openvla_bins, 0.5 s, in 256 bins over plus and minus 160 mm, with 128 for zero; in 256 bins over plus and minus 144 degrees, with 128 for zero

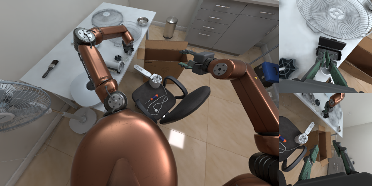R 266 -216 578, -25 -48 84, -17 -84 -52, 60. L -130 -471 998, -15 -15 98, 97 -24 11, 5. Camera 1518, 0 -43 -90

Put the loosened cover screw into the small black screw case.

128 128 128 128 128 128 111 128 128 128 128 128 128 37
